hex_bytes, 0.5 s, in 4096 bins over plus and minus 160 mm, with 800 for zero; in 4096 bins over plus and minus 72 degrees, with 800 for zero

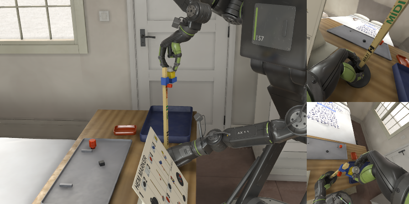R 52 337 1247, -2 100 -4, -77 1 64, 24, tips 15 27 124, 24 66 125, 6 66 125, -10 40 66, -21 39 59. L 33 679 1202, -41 60 69, 86 -1 52, 29, tips 15 -24 124, 24 -67 125, 6 -69 125, -10 -43 56, -22 -42 51. Base. Camera 712, -1 35 94, 100 3 0

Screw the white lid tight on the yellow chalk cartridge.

800800800800800800F0680B88C7DD7F47D47F77FA7CF7EA8018007D58078067DB800800800800800800D80800800800800800800800800800800800800800800800800800800
